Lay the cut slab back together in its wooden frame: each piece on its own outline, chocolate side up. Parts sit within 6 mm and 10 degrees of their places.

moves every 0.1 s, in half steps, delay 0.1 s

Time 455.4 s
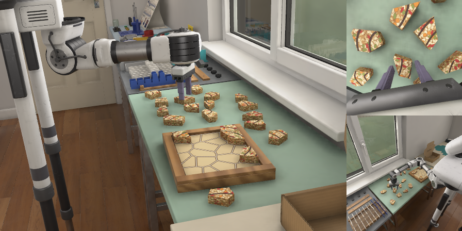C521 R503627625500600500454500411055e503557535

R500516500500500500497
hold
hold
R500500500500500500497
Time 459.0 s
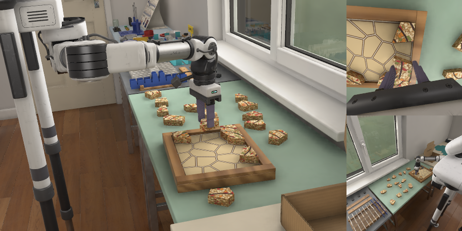C521 R516616529500600500458500591044e448546471

R500500500
R500506500
R500512500
R500520502
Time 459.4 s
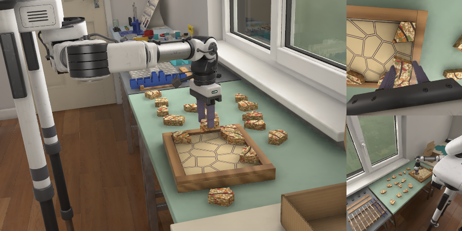C521 R516616529500600499458500591044e448546471

R500526502
R498526500
R500522498
R500514500
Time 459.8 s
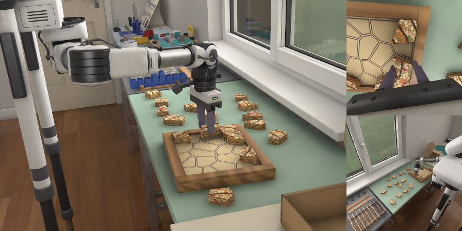C521 R516621530500600499458500591044e449549471

R500508500500500502506
hold
hold
R500500500
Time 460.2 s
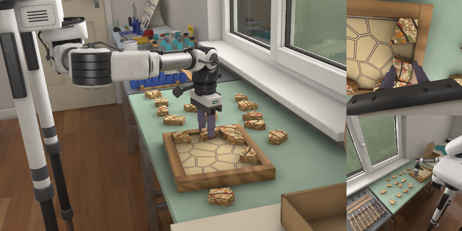C521 R516623530499600500458500591044e449550471

hold
hold
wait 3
R500480500500500498500
R498464504
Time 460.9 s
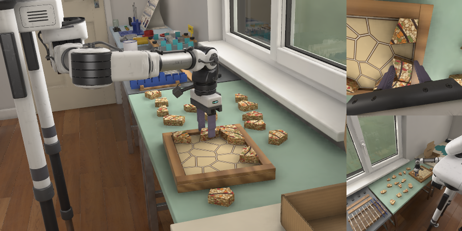C521 R516623530499600500458500591050e449550471

R488464522500504500500e500476502
R477474546500510500522e512478508
R463484575500516500500e524480514
R454492597500520500500e540486521
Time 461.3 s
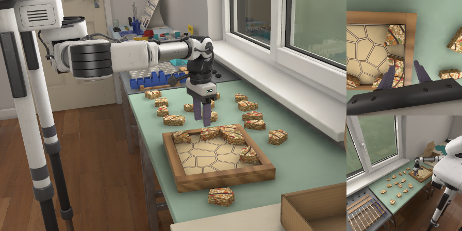C521 R511616539500600499465500594050e451545473

R446496609500522500500e555488531
R444500613500524500500e565488539
R442500615502524500500e573494549
R442500617502524500500e581490562
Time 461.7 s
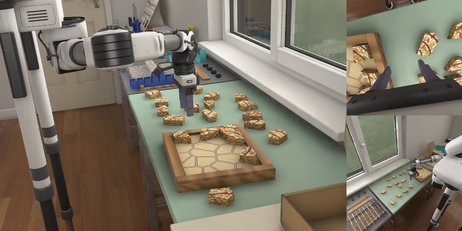C521 R499615564500600499481501598072e465543481

R442500617502526500500e585488574
R444502615502526502500e588496588
R448508607502522502500e582502594
R452516595500520500500e572502591
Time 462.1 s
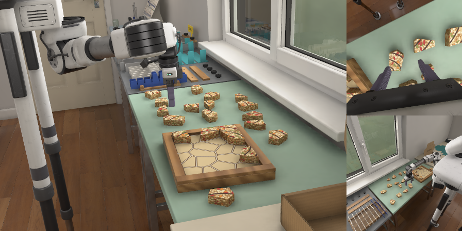C521 R488615586500600499497501600072e480541494

R463526575500516500500
R475530552502512500500
R486520526
R496506508
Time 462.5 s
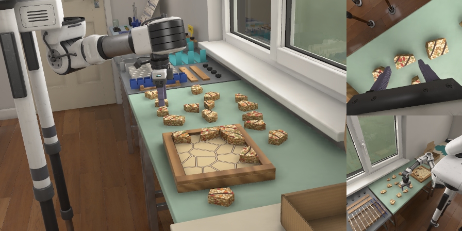C521 R481621600500600499508501600072e493543512

hold
hold
R500512500
R500524500
R500532500
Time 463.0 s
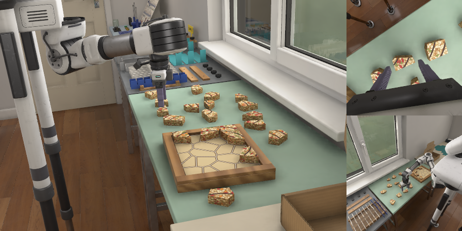C521 R481622600500600500508500600072e493544513

R500532498
R500524500
R500514500500500500497
hold
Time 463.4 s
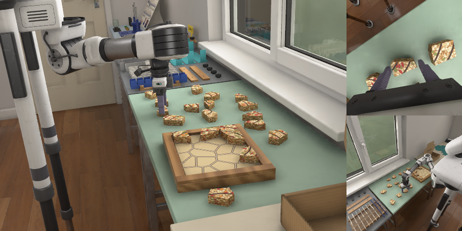C521 R481628600500600500508500600072e494548513

hold
R500500500500500500497
hold
R500500500500500500497
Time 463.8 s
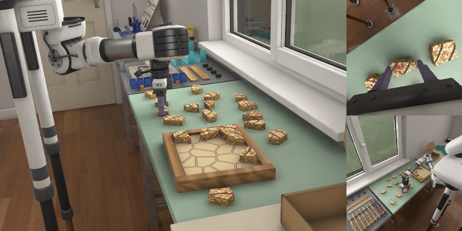C521 R480629600500600500508500600067e494548513

hold
R500500500500500500497
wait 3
R500500500500500500497
hold
hold
R500472500e496478498
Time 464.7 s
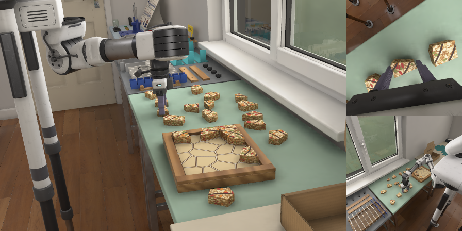C521 R480629600500600500508500600062e494548513

R502446496500502500500e490466490
R512436478500510500500e475462466
R523442454500518500500e459466443
R535458425500526500500e440478421
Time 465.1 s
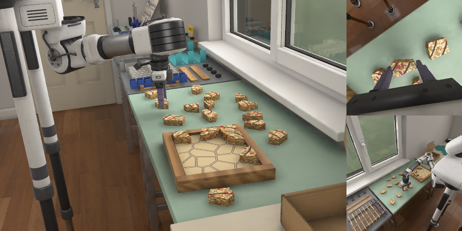C521 R482618597500600500513500599062e489541506

R544476403500536500500e424488407
R552492391500542500500e414494406
R556498387500542500500e410496414
R556500385498542500500e415500428
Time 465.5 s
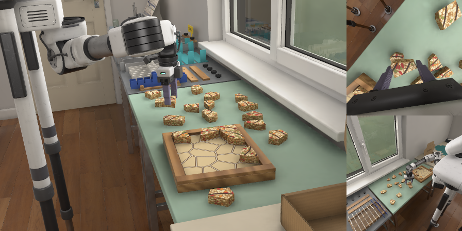C521 R492614576500600500540500592062e471539486

R556500385498544500500e419502440
R556500385500544500500e423500451
R556500383500544500500e431500461
R556500385498544500500e441498469
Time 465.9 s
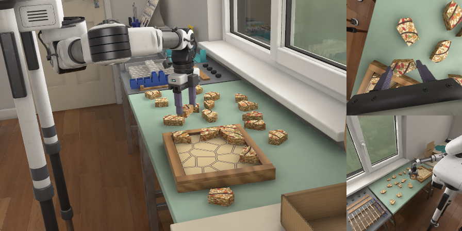C521 R503614554499600500564500577062e458539477

R556500385498544500500e456504479
R556498385498544500500e462504483
R554500385500544498500e468502487
R554500385500544498500
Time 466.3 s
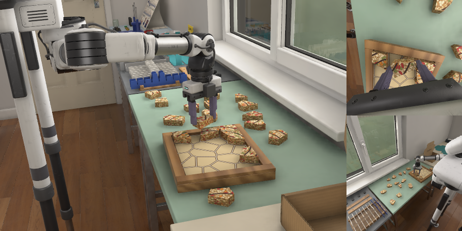C521 R516614528499600500586501551062e447540472

R556500385498542500500
R556500387498542500500e504508500
R556500389500542500500e512504504
R552498395500540500500
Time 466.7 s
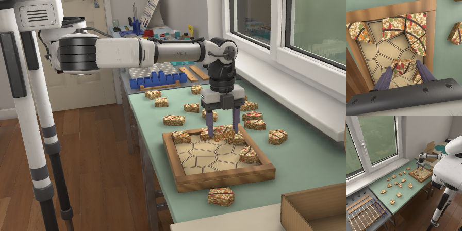C521 R528614503499600500598501520062e444542470

R546500409498536498500
R537508429498528498500
R525512450500520500500
R514508476
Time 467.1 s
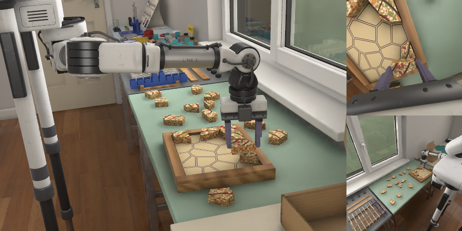C521 R538615481499600500600501492062e449546471

R506502494
R502500500498500498500
hold
hold
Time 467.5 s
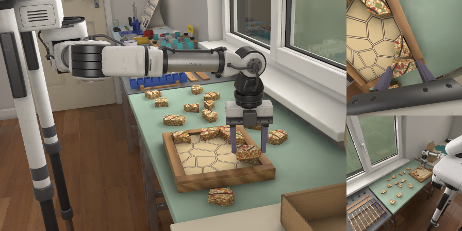C521 R539615479500600500599500489062e450546472

R500506502e504494502
R500512502
R498520500
R498526500
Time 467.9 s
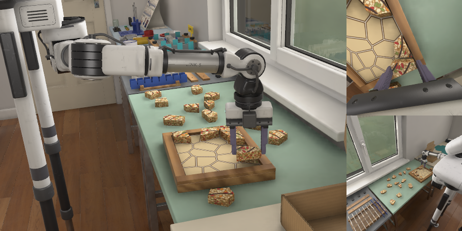C521 R539617479500600499599500489062e450547472

R500526500
R502524500
R500516500
R500508500500500502506
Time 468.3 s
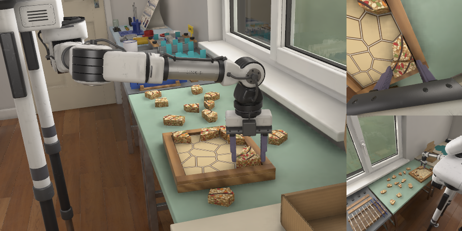C521 R539623479500600500599500489062e450549471

hold
R500500500500500500500
hold
hold
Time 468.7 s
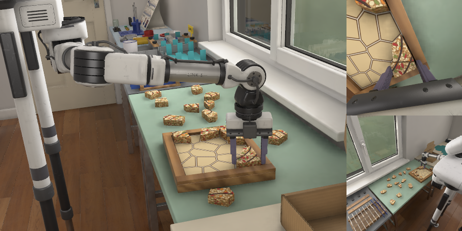C521 R539623479499600500599501489068e450550471

hold
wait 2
R500482500
R502464502500498500500
R506462510500484500500
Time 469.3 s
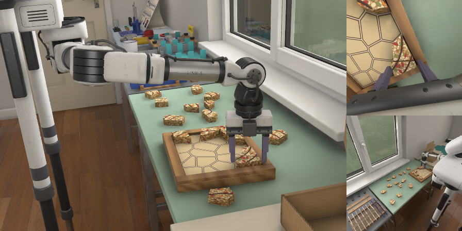C521 R539619479499600499599501490068e450548472

R510474518500468500497e508486506
R519484530500448500500e518492510
R525490538500432500500e528500513
R529498543500424500500e532506515
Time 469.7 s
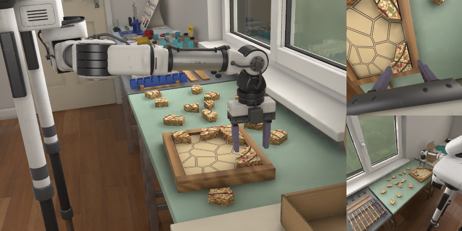C521 R542615484500600499598501520065e452546473

R531500545500420500500e530510515
R529500545500418500500e534508517
R529500545500418500500e536508519
R531500547502418500500e532512519
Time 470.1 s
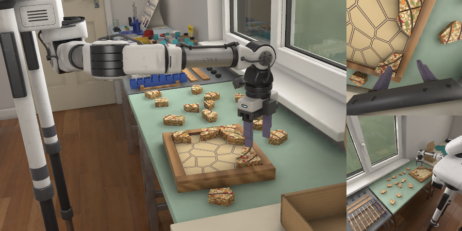C521 R549615495499600499563501577065e461548477

R531500547502416500500e534512521
R529500545500416500500e534506523
R529500545500418500500e534504525
R529500545500418500500e532506525
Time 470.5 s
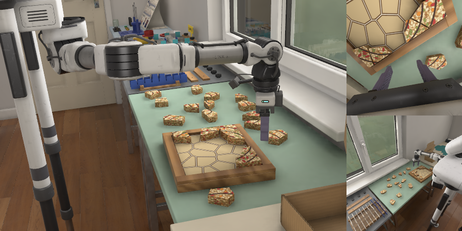C521 R556615506499600500506500600065e469550483

R531500545500418498500e532508525
R531500545500418498500e533506527
R531502545500418500500e535508531
R529502545500418500500e533506531
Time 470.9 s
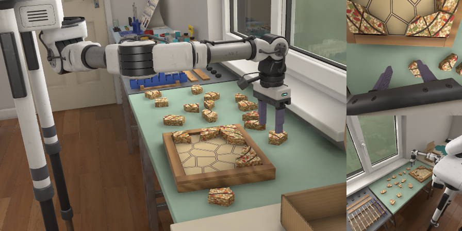C521 R563615516499600499446500584065e477552489

R529502545500418500500e533504533
R527506541500424500500
R525516538500432498500
R519526530500448498500
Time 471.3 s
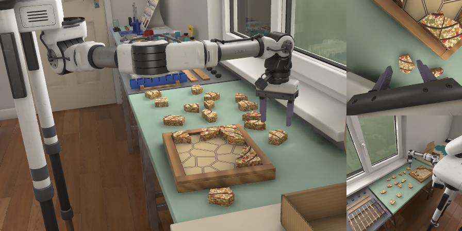C521 R569617525499600499409500542065e483554496

R512530522500464500500
R508520510500480500500
hold
R500500498
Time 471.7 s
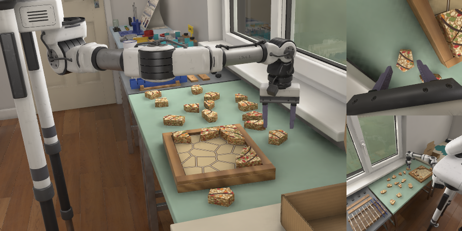C521 R571621528500600499403500525065e486557498

hold
hold
hold
R500512500
R500524500498500500500
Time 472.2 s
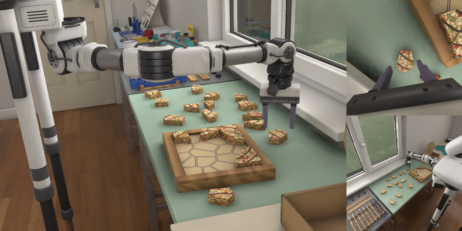C521 R571621527500600499403500525065e485557498

R500532500e502510502
R500532500e500508500
R500524500
R500514500500500500497
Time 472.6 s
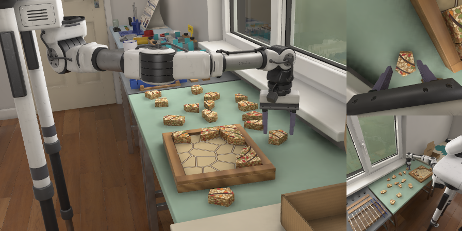C521 R570627527500600498403500525065e486559498

R502504500
R500502500
hold
R500500500500500500497
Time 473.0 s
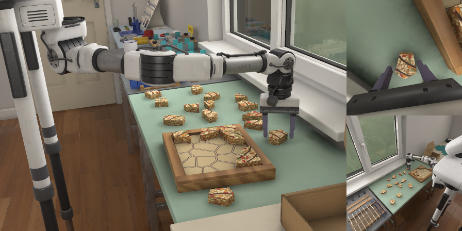C521 R571629528500600498403500525063e486560499

hold
R500500500500500500497
hold
R500500500500500500497
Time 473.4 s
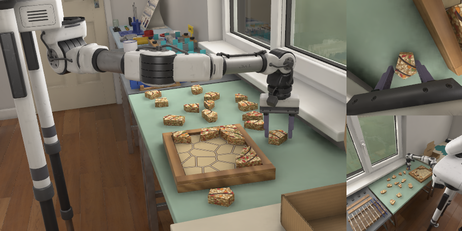C521 R571629528500600498403500525057e486560499

hold
R500500500500500500497
hold
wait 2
R500472500502500500500
